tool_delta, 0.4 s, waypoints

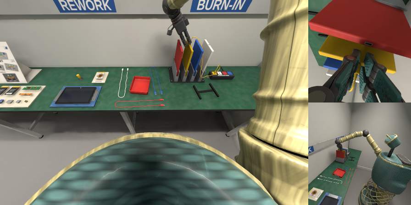R 221 324 739, 59 81 1, -1 -1 100, 11. Base. Camera 608, 0 81 58, 100 0 0

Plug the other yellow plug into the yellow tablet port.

R506500509500501500489 B500500500
